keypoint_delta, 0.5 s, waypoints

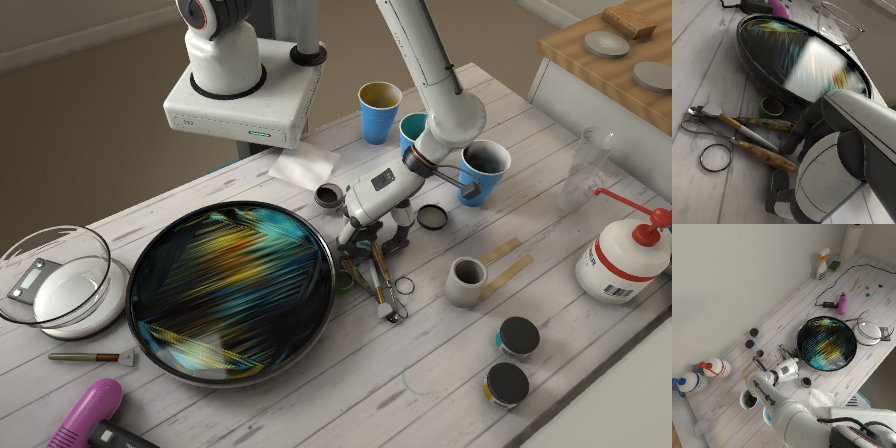R 91 748 494, 4 98 -17, -97 0 -24, 11, tips 24 43 155, 25 90 157, 9 61 105, -15 57 94, -30 56 85. Camera 745, 2 80 60, 100 -2 0

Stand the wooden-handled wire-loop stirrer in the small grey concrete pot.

R500501500491501498508501503t500505500i501491500m500500500r500500500l501500500
